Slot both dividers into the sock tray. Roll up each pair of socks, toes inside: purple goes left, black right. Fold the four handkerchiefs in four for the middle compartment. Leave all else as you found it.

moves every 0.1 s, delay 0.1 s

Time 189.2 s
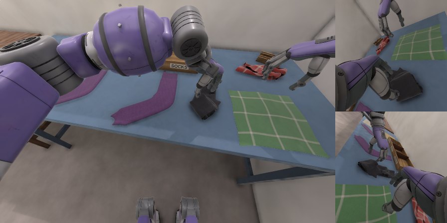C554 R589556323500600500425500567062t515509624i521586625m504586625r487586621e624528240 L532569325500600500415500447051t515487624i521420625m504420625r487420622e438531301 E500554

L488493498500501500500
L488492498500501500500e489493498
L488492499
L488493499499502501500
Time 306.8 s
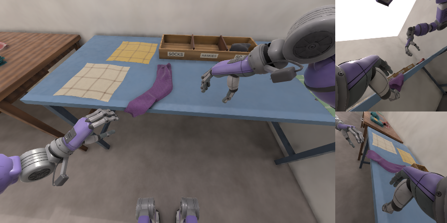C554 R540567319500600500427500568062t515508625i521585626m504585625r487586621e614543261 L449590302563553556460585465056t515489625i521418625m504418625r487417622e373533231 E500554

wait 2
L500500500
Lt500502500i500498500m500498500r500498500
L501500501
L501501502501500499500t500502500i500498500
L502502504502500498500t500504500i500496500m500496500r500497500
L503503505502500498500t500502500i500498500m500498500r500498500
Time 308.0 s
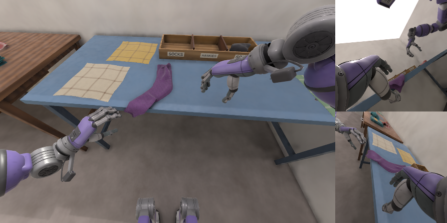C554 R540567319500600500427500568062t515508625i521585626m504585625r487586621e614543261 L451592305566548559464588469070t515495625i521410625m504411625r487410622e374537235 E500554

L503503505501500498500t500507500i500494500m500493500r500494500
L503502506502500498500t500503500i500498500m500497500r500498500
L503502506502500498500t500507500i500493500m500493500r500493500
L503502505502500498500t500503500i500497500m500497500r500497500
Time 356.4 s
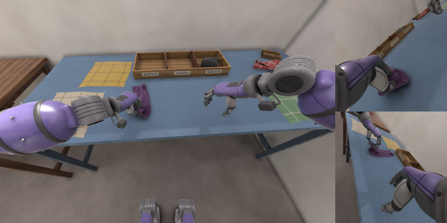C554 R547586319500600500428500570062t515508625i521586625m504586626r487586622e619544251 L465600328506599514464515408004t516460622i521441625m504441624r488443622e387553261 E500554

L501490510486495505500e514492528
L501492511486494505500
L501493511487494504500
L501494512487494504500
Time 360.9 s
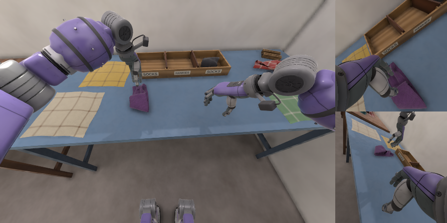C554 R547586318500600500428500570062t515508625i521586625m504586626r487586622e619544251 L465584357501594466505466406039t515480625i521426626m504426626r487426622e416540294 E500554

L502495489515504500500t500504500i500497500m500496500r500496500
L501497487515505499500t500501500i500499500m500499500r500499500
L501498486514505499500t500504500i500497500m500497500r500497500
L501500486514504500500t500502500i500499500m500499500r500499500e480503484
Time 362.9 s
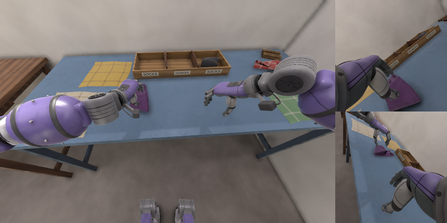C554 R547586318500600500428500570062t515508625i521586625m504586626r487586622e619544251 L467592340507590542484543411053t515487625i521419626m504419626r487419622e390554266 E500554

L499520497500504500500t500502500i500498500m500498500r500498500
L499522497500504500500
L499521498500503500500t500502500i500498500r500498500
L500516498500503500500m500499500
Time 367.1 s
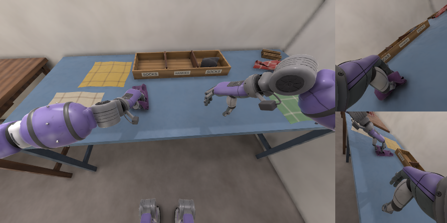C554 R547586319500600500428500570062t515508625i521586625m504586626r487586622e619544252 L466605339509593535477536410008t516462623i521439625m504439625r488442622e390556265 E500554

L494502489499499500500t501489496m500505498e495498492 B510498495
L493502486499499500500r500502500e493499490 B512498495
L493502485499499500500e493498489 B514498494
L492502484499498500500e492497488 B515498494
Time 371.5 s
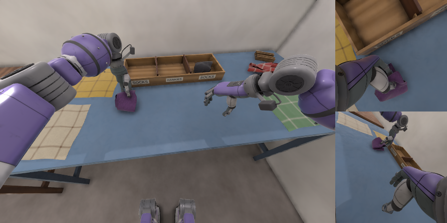C554 R547586318500600500428500570062t515508625i521586625m504586626r487586622e619544251 L452598348519560423515420441007t516462623i521440625m504441624r488444622e429542299 E500554

L500500500500500500500
hold
hold
hold
hold
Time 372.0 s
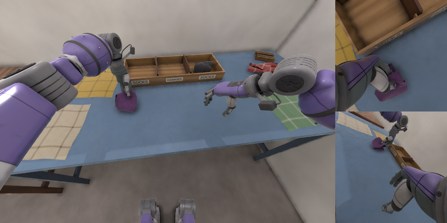C554 R547586318500600500428500570062t515508625i521586625m504586626r487586622e619544251 L452598348519560423515420441007t516462623i521440625m504441624r488444622e429542299 E500554

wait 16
L499504504503500501500
L497507508506500501500
L497506507506500501500
L499502505504500501500
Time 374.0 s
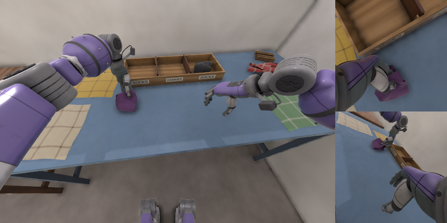C554 R547586318500600500428500570062t515508625i521586625m504586626r487586622e619544251 L451600351518565426515424437007t516462623i521440625m504441624r488444622e428543298 E500554

L499500503502500501500t500492498i500505499m500502500r500499500
L500500503502500501500t499501500i500499500m500498500r500495500
L499499502t499508501i500496500m500495500r500492500
L499498502502500500500t499507501i500497500m500497500r500495500
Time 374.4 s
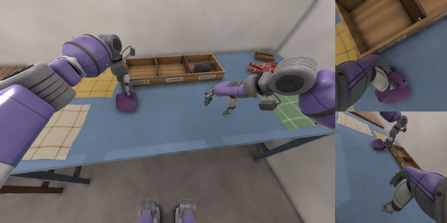C554 R547586318500600500428500570062t515508625i521586625m504586626r487586622e619544251 L451600352517568428516426434010t516464624i521439625m504439625r487440622e428543298 E500554

L499497503503500500500t499511501i500493501m500493501r500493500
L499494505503500501500t500505500i500497500m500497500r500497500
L498485509506500502500t500506500i500494500m500494500r500493500
L497477513509500502500t500501500i500499500m500499500r500498500
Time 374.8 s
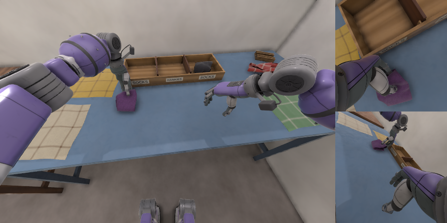C554 R547586318500600500428500570062t515508625i521586625m504586626r487586622e619544251 L451598354517571431517429431026t515474624i521433625m504433625r487433622e426541298 E500554

L497477509511500502500t500505500i500494500m500494500r500494500e481488495
L499482503512501503500t500502500i500498500m500497500r500498500
L500486498512501503500t500507500i500493500m500493500r500493500
L500486497513501503500t501502500i500498500m500498500r500498500
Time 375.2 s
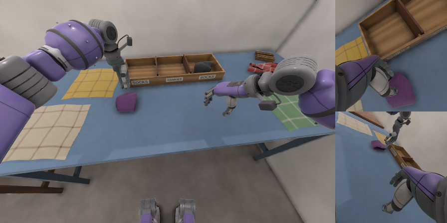C554 R547586318500600500428500570062t515508625i521586625m504586626r487586622e619544251 L450591357514581443519441421034t514478624i521429625m504428625r487428622e419538296 E500554

L500487496512501503500t501507500i500493500m500494500r500494500
L501487495512501502500t500502500i500498500m500498500r500498500
L501487495512501502500t500507500i500494500m500493500r500493500
L500489495512501503500t500502500i500499500m500498500r500498500
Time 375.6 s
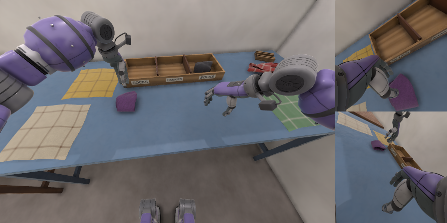C554 R547586318500600500428500570062t515508625i521586625m504586626r487586622e619544251 L450584356508592462520461410046t515483624i521423625m504423625r487422622e407537289 E500554

L501492494511501502500t500507500i500494500m500494500r500494500
L501494493510501502500t500502500i500498500m500499500r500498500
L500497493508501502500t500507500i500493500m500494500r500493500
L500500493507501501500t500502500i500498500m500498500r500498500
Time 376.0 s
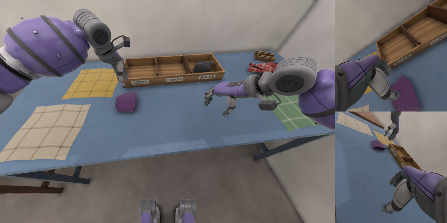C554 R547586318500600500428500570062t515508625i521586625m504586626r487586622e619544251 L450581354505597476519475405056t515489624i521418625m504418625r487417622e402537286 E500554

L500501492506501501500t500507500i500493500m500493500r500494500
L500501491506501501500t500502500i500498500m500498500r500498500
L500502491506500501500t500507500i500493500m500493500r500493500
L500503491507500502500t500503500i500498500m500497500r500497500
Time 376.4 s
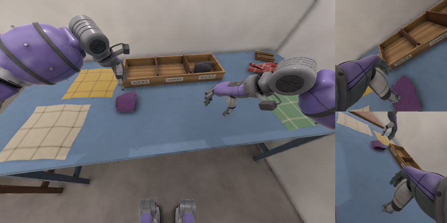C554 R547586318500600500428500570062t515508625i521586625m504586626r487586622e619544251 L450581351503599487518487403067t515494625i521412626m504412625r487412622e397538281 E500554

L501503491507501502500t500507500i500493500m500493500r500493500
L501503491506501501500t500503500i500497500m500497500r500497500e491498491
L501503491506501501500t500507500i500492500m500493500r500493499e493499492
L500502492505501501500t500503500i500497500m501497500r500497499
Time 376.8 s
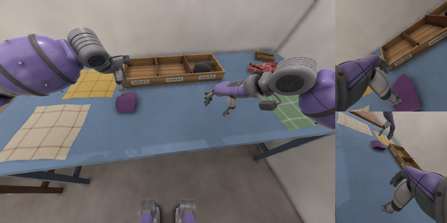C554 R547586318500600500428500570062t515508625i521586625m504586626r487586622e619544251 L450583347500600498518498402080t515501625i521406626m503406625r487405622e393539277 E500554

L500502494504501500500t500507500i500493500m501492500r500492500
L500501496503500500500t500509499i500492499m500491500r500491500
Lr500493500
hold
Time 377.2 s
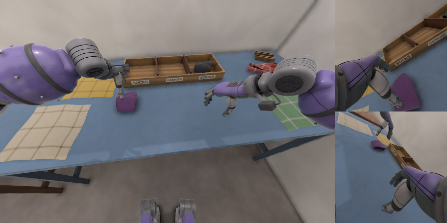C554 R547586318500600500428500570062t515508625i521586625m504586626r487586622e619544251 L450583345500600503517503402096t515510624i521395625m504396626r487395622e392540275 E500554

hold
hold
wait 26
L500506501
L500513502499501500500
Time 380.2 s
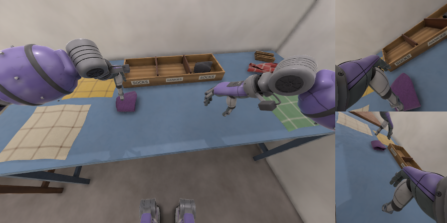C554 R547586318500600500428500570062t515508625i521586625m504586626r487586622e619544251 L450584345500600503517503402096t515512623i521396625m504394625r487394622e392540275 E500554

L500520503
L499524504498501500500
L499525503
L500525501499501500500
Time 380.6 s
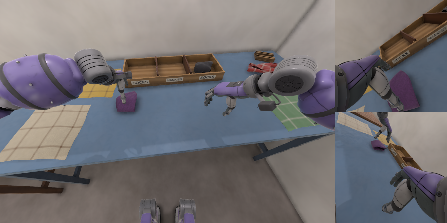C554 R547586318500600500428500570062t515508625i521586625m504586626r487586622e619544251 L450593347500600501516501401096t515512623i521396625m504394625r487394622e393544275 E500554

L500526498
L500525496e501507498
L501518496
L500512496
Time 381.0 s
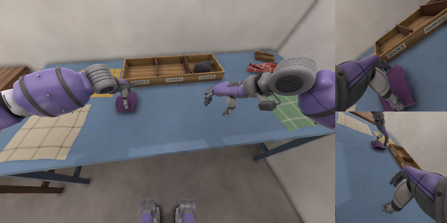C554 R547586319500600500428500570062t515508625i521586625m504586626r487586622e619544251 L450603346500600500515500401096t515512623i521396625m504394625r487394622e394547275 E500554

L500506497
hold
hold
Lt500498501i500501500m500502500r500502500
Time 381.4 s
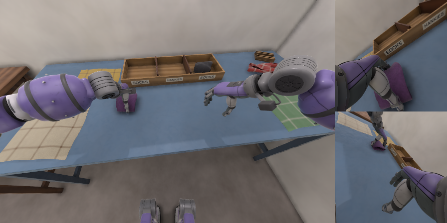C554 R547586319500600500428500570062t515508625i521586625m504586626r487586622e619544251 L450606345500600500515500401096t515512623i521396625m504394625r487394622e394548274 E500554

hold
Lt500495501i500501500m500501500
Lt500498501r500505500
Lt500492502i500501500m500503500r500506500
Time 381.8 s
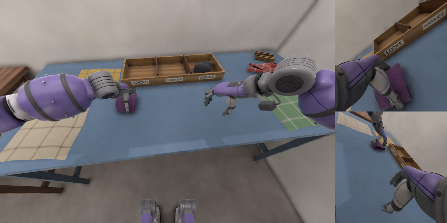C554 R547586318500600500428500570062t515508625i521586625m504586626r487586622e619544251 L450606345500600500515500401096t515509624i521401626m504396625r487397622e394548274 E500554

Lt500488503i500503501m500505500
Lt500486503i500504501m500505501
Lt501489502r500502500
Li500502500m500502500
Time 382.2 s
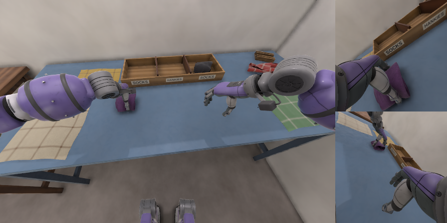C554 R547586319500600500428500570062t515508625i521586625m504586626r487586622e619544251 L450606345500600500515500401078t515496627i521405627m504401626r487402622e394548274 E500554

hold
L501500500t500497500i500502500m500502500r500501500
Li500502500r500502500
L500500499m500502500
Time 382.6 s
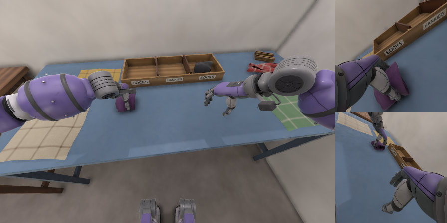C554 R547586319500600500428500570062t515508625i521586625m504586626r487586622e619544251 L450606345500600500515500401072t515492627i521407627m504403626r487404622e394548274 E500554

Lt500498500i500502500
L500500500r500501500
Lm500501500
Li500501500r500501500
L500500500500499500500
Lt500498500m500501500r500501500
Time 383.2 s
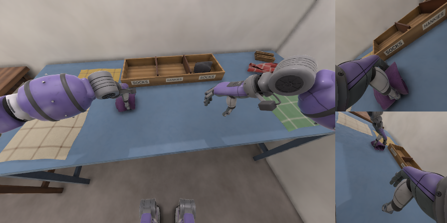C554 R547586319500600500428500570062t515508625i521586625m504586626r487586622e619544251 L450606344500600500515500401069t515490627i521409627m504404626r487405621e394548274 E500554

hold
Lt500499499
L500500499i500501499r500501500
Lt501499499
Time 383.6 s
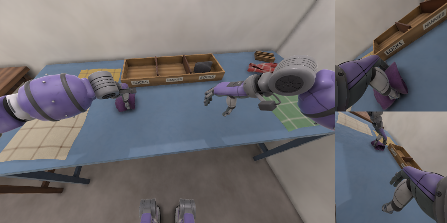C554 R547586318500600500428500570062t515508625i521586625m504586626r487586622e619544251 L450605344500600500516500401067t515489627i521410627m504405626r487406621e394548274 E500554

Lt500498499i500502499m500502499r500502500
L500500500t500496499i500504500m500504500r500504500
Lt500495499i500505500m500505500r500505500
Lt500494499i500506500m500506500r500506500
Lt500492498i500508499m500508499r500508500
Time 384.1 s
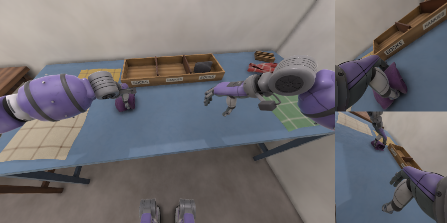C554 R547586319500600500428500570062t515508625i521586625m504586626r487586622e619544251 L450605344500600500516500401058t515485625i521415626m504410626r487411621e394548274 E500554

Lt501492498i500509499m500508499r500509500
Lt501491498i500510498m500509499r500510500
Lt500491499i500509499m500509500r500509500
Lt500492499i500507499m500508500r500507500
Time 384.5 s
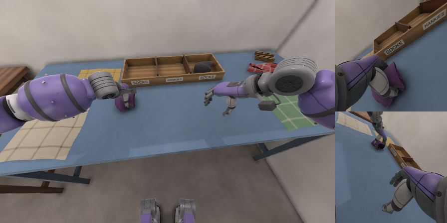C554 R547586319500600500428500570062t515508625i521586625m504586626r487586622e619544251 L450605344500600500516500401038t516476623i521425625m504420624r487422621e394548274 E500554

Lt500493499i500506500m500506500r500506500
Lt500493498i500506499m500506499r500506500
Lt500493498i500506499m500505499r500506500
Li500506499m500504500r500505500
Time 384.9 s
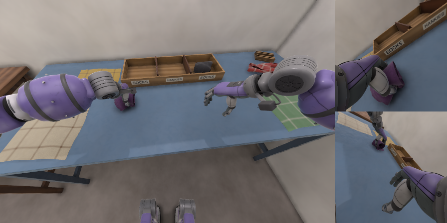C554 R547586319500600500428500570062t515508625i521586625m504586626r487586622e619544251 L450605344500600500516500401024t515469622i521432624m504429624r487430622e394548274 E500554

Lt500497500i500504500
Lt500500501i500502501r500502500
Lt500498500i500502500r500502500
Lt501496500i500504499m500502500r500503500
L500500499m500503500
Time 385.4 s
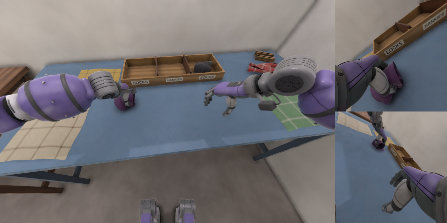C554 R547586319500600500428500570062t515508625i521586625m504586626r487586622e619544251 L450605344500600500516500401022t515470623i521434625m504431624r487435622e394548274 E500554

Lr500502500
L500500500t500495499i500504500r500502500
Lm500502500r500502500
Lt500495499r500502500
L500497500t500496499m500502500r500502500
L500489499503500500500t500498500i500503499r500502500
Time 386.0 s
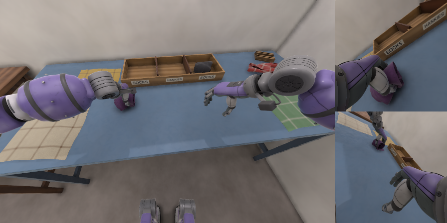C554 R547586319500600500428500570062t515508625i521586625m504586626r487586622e619544251 L450605344500600500516500401020t515469624i521435625m504434625r487437622e394548274 E500554

L500478499506500501500t500499500i500502499
L501469500508500501500t500499500i500502500r500502499
L502465502510501501500t500499500i500501500
L502468503512501502500e495491498
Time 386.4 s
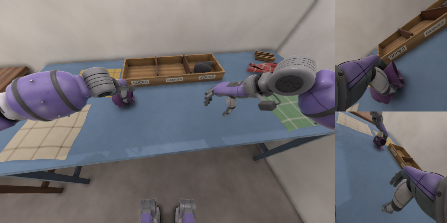C554 R547586319500600500428500570062t515508625i521586625m504586626r487586622e619544251 L450594344499599510515510402021t515471624i521435625m504435625r487439622e391545272 E500554

L502473504513501502500t500499500e496493498
L502474506514501502500e497496498
L503474509515501502500e500498500
L505475513515501502500t500499500e502499503
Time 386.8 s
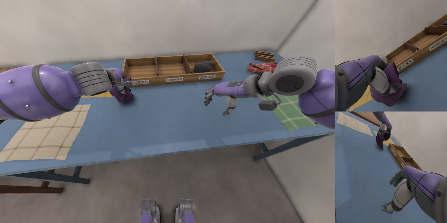C554 R547586318500600500428500570062t515508625i521586625m504586626r487586622e619544251 L451582347496595530513530406022t515471624i521435625m504435625r487439621e390542272 E500554

L506475518514501502500
L507477525513501502500
L508478530512502502500r500501500
L508481530511502501500
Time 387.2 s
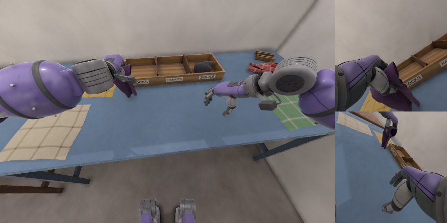C554 R547586318500600500428500570062t515508625i521586625m504586626r487586622e619544251 L454571357494587549511549414022t515472625i521435625m504435625r487439621e393543276 E500554

L508483527510501501500
L506487521508501501500e508498509
L504491514505501500500
L501496506503500500500
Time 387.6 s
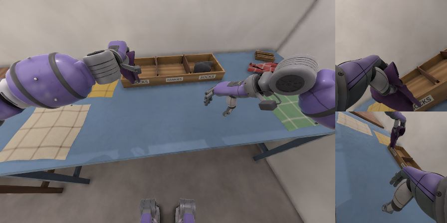C554 R547586318500600500428500570062t515508625i521586625m504586626r487586622e619544251 L457564368494580560508560421022t515472625i521435625m504435625r487440621e397543280 E500554

hold
hold
hold
hold
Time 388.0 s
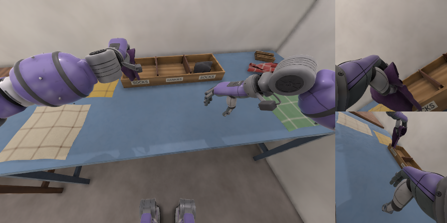C554 R547586318500600500428500570062t515508625i521586625m504586626r487586622e619544251 L457563369494579561508562422022t515472625i521435625m504435625r487440621e397543280 E500554

B501500500
B503500500
B505500500
B506500500
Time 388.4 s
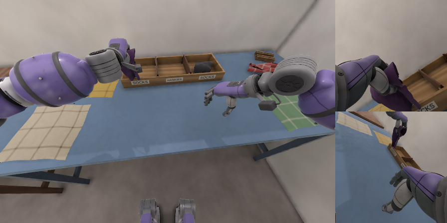C554 R547586319500600500428500570062t515508625i521586625m504586626r487586622e619544252 L457563369494579561508562422022t515472625i521435625m504435625r487440621e397543280 E500554

B507500500
B508500500
B509501500
B510501500
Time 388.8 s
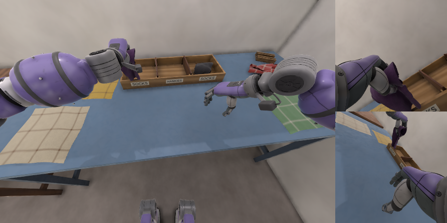C554 R547586319500600500428500570062t515508625i521586625m504586626r487586622e619544251 L457563369494579561508562422022t515472625i521435625m504435625r487440621e397543280 E500554

B510500500
B510500501
L501500500 B510500501
B510500500
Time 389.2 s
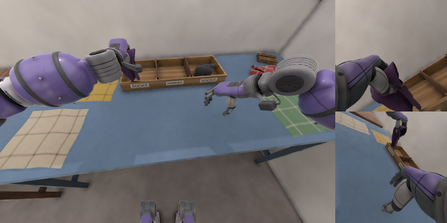C554 R547586318500600500428500570062t515508625i521586625m504586626r487586622e619544252 L457563369494579561508562422022t515472625i521435625m504435625r487440621e397543281 E500554

B509500500
B509501500
B508501500
B507500500
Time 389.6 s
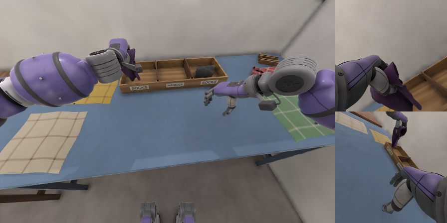C554 R547586318500600500428500570062t515508625i521586625m504586626r487586622e619544251 L457563369494579561508562422022t515472625i521435625m504435625r487440621e397543280 E500554

B505500500
B504500500
hold
hold
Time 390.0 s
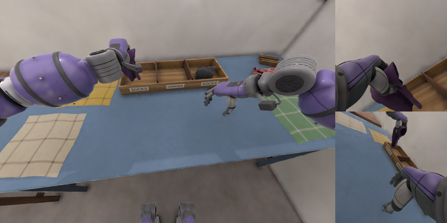C554 R547586318500600500428500570062t515508625i521586625m504586626r487586622e619544251 L457563369494579561508561422022t515472625i521435625m504435625r487440621e397543280 E500554

hold
hold
hold
hold
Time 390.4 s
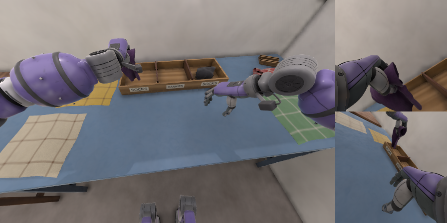C554 R547586318500600500428500570062t515508625i521586625m504586626r487586622e619544251 L457563369494579561508562422022t515472625i521435625m504435625r487440621e397543280 E500554

hold
hold
hold
hold
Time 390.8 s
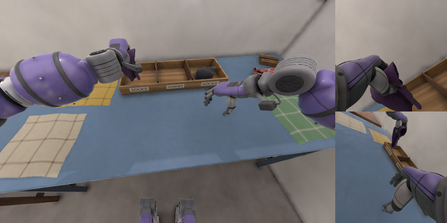C554 R547586318500600500428500570062t515508625i521586625m504586626r487586622e619544251 L457563369494579561508562422022t515472625i521435625m504435625r487440621e397543280 E500554

hold
hold
hold
hold
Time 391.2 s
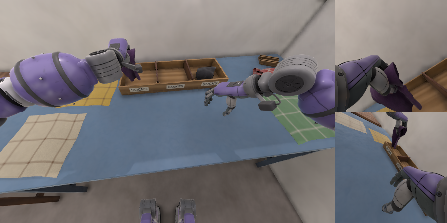C554 R547586318500600500428500570062t515508625i521586625m504586626r487586622e619544251 L457563369494579561508562422022t515472625i521435625m504435625r487440621e397543280 E500554

hold
hold
hold
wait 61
L501500507
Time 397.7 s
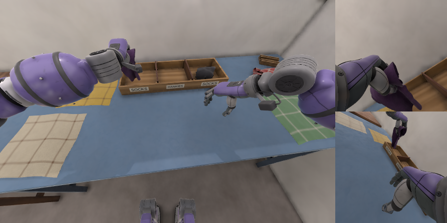C554 R547586318500600500428500570062t515508625i521586625m504586626r487586622e619544251 L457563369494579561508562422022t515472625i521435625m504435625r487440621e397543280 E500554

L502501516
L503501524
L503501529
L503500531
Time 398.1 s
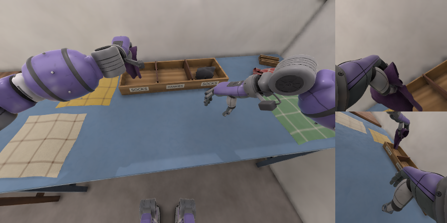C554 R547586318500600500428500570062t515508625i521586625m504586626r487586622e619544251 L458564379494579561508561421022t515472625i521435625m504435625r487440621e402544284 E500554

L503500531e517497514
L503502532e518496514
L503504531
L502510529
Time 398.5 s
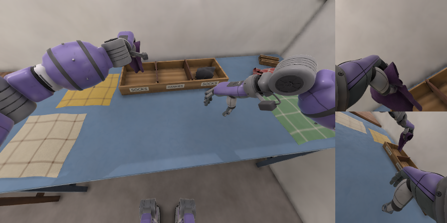C554 R547586318500600500428500570062t515508625i521586625m504586626r487586622e619544251 L460565393494579561508561421022t515472625i521435625m504435625r487440621e411543290 E500554

L501516526
L500521524
L499521520
L500523509
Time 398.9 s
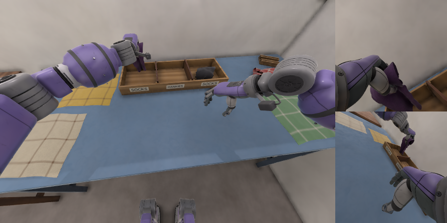C554 R547586318500600500428500570062t515508625i521586625m504586626r487586622e619544251 L460573403494579561508561421022t515472625i521435625m504435625r487440621e419546294 E500554

L501524498e502509498
L502520486499501500500
L502518478496500500500
L502519477493500499500
